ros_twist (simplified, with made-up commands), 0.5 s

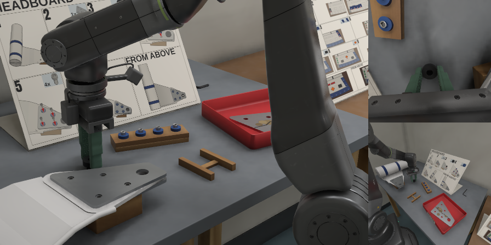R 429 252 26, 0 0 -100, -100 -4 0, 30. Base. Camera -519 575 530, 81 -44 -40, -47 -88 1

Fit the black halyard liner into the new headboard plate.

twist: {linear: {x: -0.064, y: -0.017, z: 0.149}, angular: {x: 0.00, y: 0.00, z: 0.00}}
gripper: {position: 0.000}
cmd_vel: {linear: {x: 0.000, y: 0.000}, angular: {z: 0.000}}
